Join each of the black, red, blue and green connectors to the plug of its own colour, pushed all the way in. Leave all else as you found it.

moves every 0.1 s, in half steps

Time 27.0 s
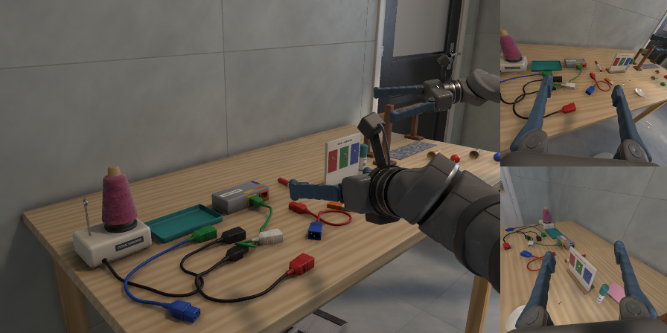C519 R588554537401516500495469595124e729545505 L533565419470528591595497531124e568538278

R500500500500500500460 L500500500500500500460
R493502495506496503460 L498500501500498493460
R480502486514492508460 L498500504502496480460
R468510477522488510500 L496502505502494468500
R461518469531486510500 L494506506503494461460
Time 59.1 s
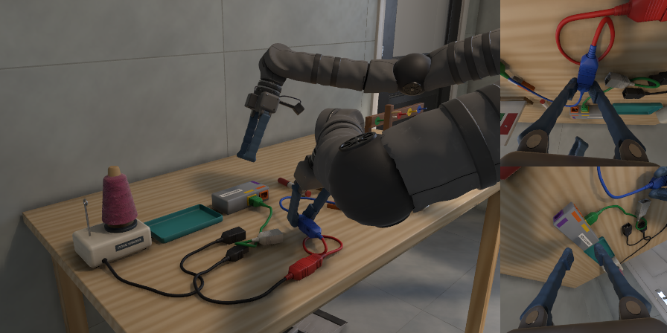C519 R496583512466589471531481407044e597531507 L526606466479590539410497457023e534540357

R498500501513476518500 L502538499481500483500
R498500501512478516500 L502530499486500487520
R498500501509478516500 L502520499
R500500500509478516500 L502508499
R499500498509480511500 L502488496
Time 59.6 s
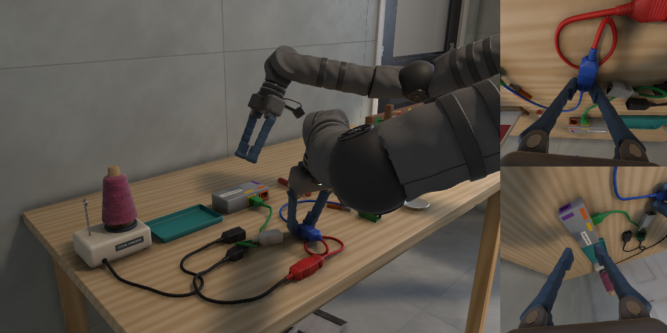C519 R495583512460587471548493413044e601535510 L527611466486594531409500457031e534539363

R500500500508482509500 L503468494
R500498500507484508500 L504436491
R500500500506486506500 L506414487
R500500500505490504500 L506410487
L506422487
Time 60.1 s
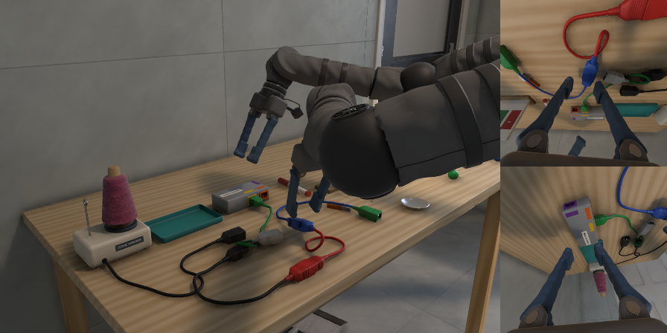C519 R495583512459587471557500418044e602536510 L528596463485594532410500457044e531533360

L504450491
L502474496
hold
hold
hold
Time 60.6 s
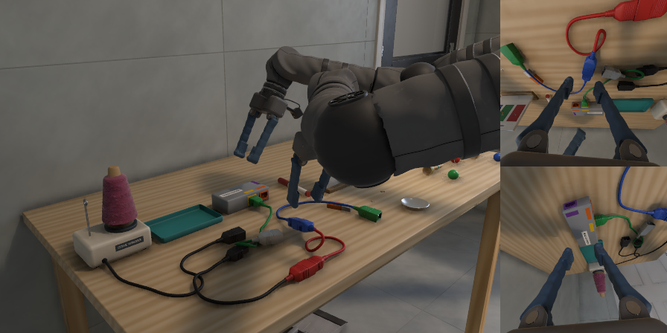C519 R495583512459587471557500418044e603536510 L528592462485594531410500457044e529529359

R497494499502506496485 L484492523501496502500
R496490498502510492500 L467484547504490502500
R495492496503516489500 L450486573505484504500
R495502496505518488500 L443496584507480505500
R494512494506520487500 L438506592508478507500
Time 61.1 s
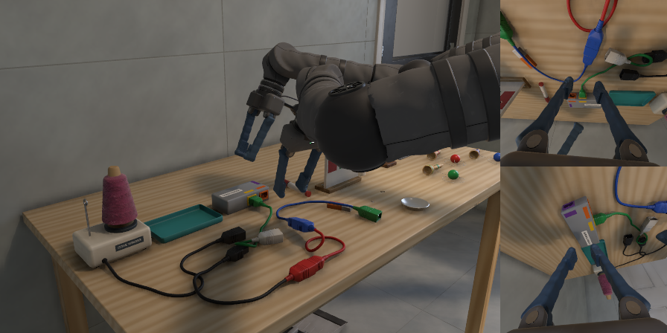C519 R495582512462590477550499413029e601535509 L520590475481593532414500449044e531528368

R493518492506522487500 L436512593509476508500
R494526494508522486500 L436518593509476508500e534500591
R493530495507522489500 L439524591509478508500
R493538495507520492500 L445532581509480508500
R495542496505516493500 L455538566508484507500
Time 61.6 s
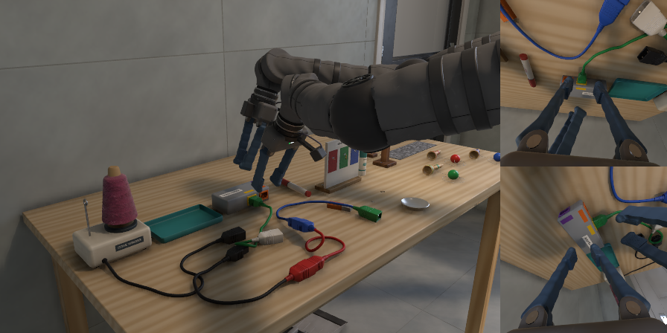C519 R493589510467593487535499406029e597534505 L507595494471590534423500436044e539529388

R499532498504510495500 L471530542507490505500
hold
hold
hold
hold
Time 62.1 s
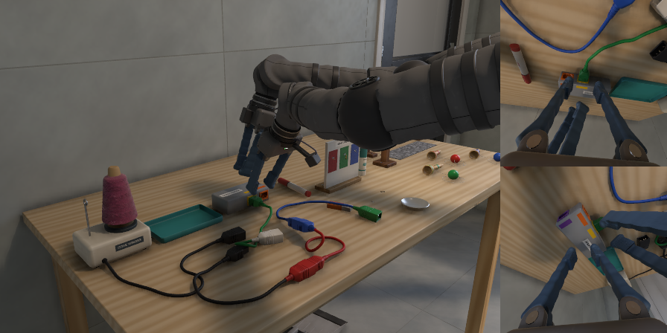C519 R493592510468594489532500405029e596534503 L505598497469588535425500434044e543530394

R495524499 L494526506
R490546499500502500500 L490548510
R489558497 L488562512
R492552498 L490556510
R494548497 L493542508
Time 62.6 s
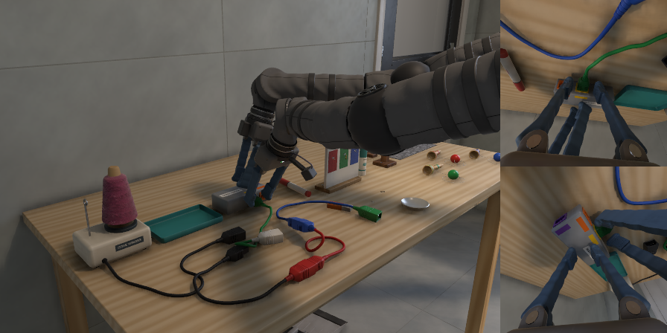C519 R492600510468594489532500405029e594535500 L503606499469589535425500434044e547533398

R497544499 L494528506
R497532499
R503530501 L497508499
hold
L498504501500500500460
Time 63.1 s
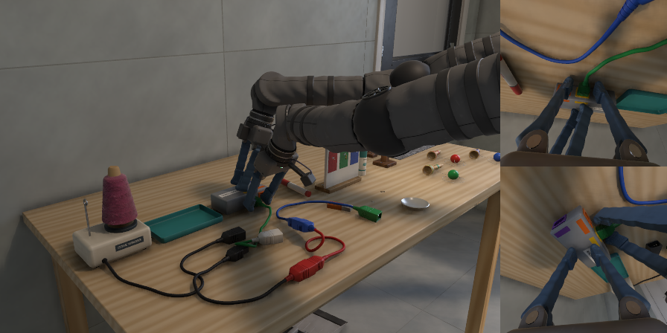C519 R491602510468594489532500405029e593534498 L502610500469588535425500434044e550534400

L498502501500500500460
L498502501500500500460
hold
hold
L499502503500500500474
hold
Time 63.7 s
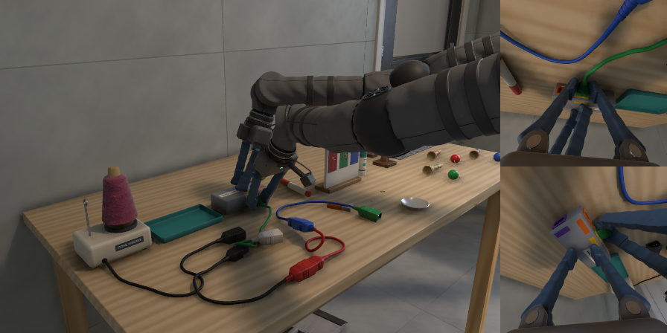C519 R491602510468594489532500405029e593534498 L502610499468588535425500434023e549534400

hold
L505500497
L511502491
L518502483
L524500477
L526500473499502498500
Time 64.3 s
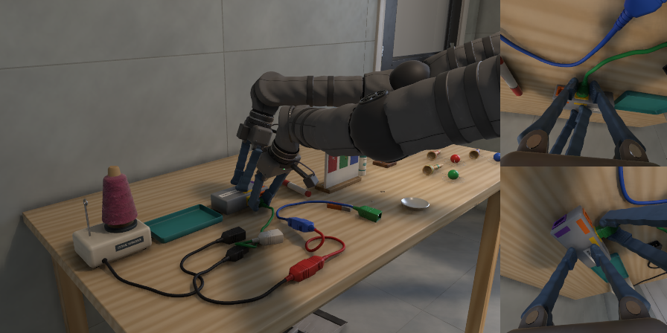C519 R491602510468594489532500405029e593534498 L504610497468588535426499433023e547536396

L524500477
L517502478e480502470
L515504482
L508502486
hold
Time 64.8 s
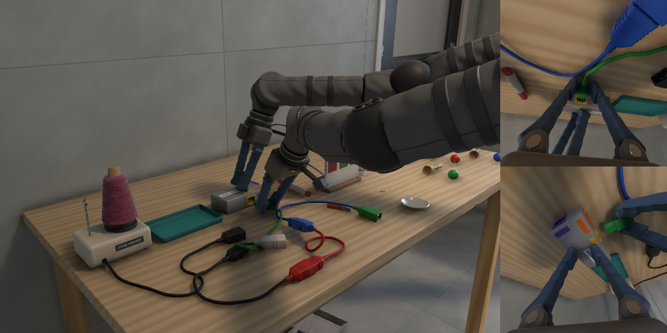C519 R491602510468594489532500405029e593534498 L509610493468588535425500434023e543537389

hold
hold
L498502501
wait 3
L497504502
hold
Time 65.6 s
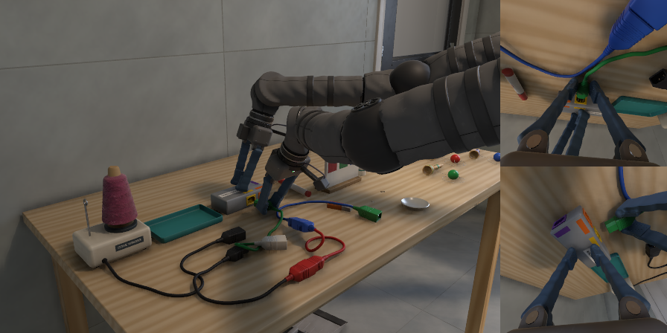C519 R491602510468594489532500405029e593534498 L509610493469588535425500434023e543537389

hold
hold
R505500501502500499517
R513472502501502497500
R534462503498510492500
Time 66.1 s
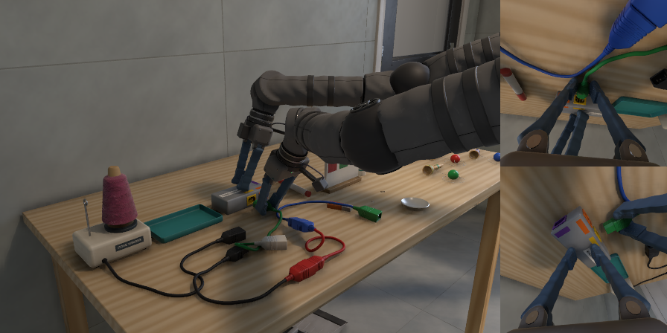C519 R492600510469595490531500405038e593535499 L508610493469588535425500434023e543537389

R558458504494518485500
R580478502494526478500
R593488501492530475500e547524545
R603494498493534472500 L500500500
R606496496492536470500 L500498500
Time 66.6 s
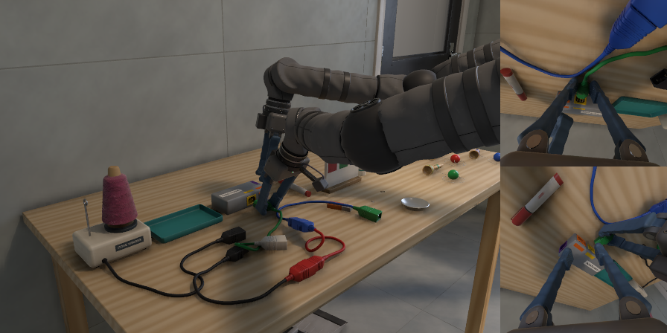C519 R507596510480597491513493401046e603540508 L508610493469588535425500434023e543537389

R607498489492536470500 L503488498
R608498486492538470500 L508474493502500499500
R607498482493538472500 L518462483503502501500
R608498479493538472500 L529456470505504501500
R608500472494538474500 L541458455505508501500
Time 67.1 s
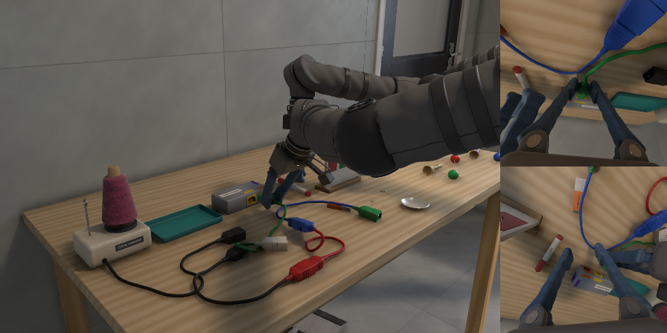C519 R532595506497599489481488403046e615544517 L512604489468587538424501435023e540536384

R608500467496540472500 L549464449505512501500
R609502460496540472500 L555474447503518501500
R609502453496540472500 L560482451501522502500e476494435
R608504444494540474500 L559492463497526502500
R605506439495540475500e549490532 L555498475494526501500
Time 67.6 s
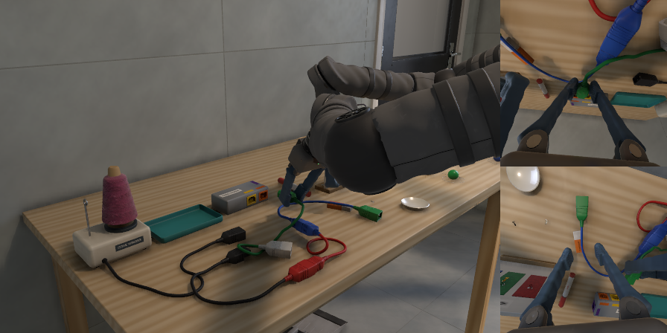C519 R554596496511598485451492413046e627543526 L524599480473586543415500447023e534536369

R596512435494536478500e544498523 L550504490493526500500
R584518437496530481500 L543506498493522500500
R554516454496520486500 L530504503496516500500
R530510476 L516502504497508499500
hold
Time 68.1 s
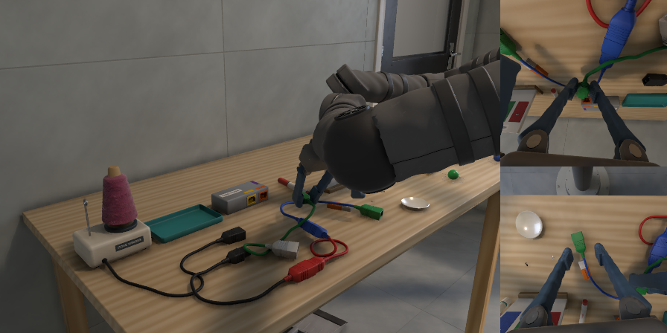C519 R567598487517597481437496423046e633543530 L530600479478588543409498458023e534535369

hold
hold
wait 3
L502498499
hold
L501498497
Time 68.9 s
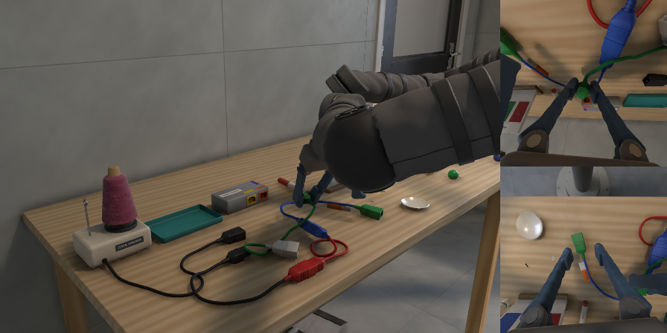C519 R568598487518596480437496423046e633543530 L531600479478588543409499458023e534535369

hold
hold
hold
hold
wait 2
R506528503502486499500
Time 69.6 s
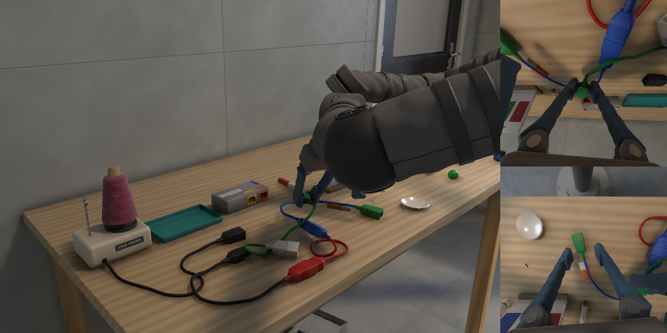C519 R568599487518596480437496423046e633543530 L531599479478588543409499458023e534535368

R513554506503474498500
R515568505503476498500
R510560501502486499500e509538479
R506544499e509532483
R503530498
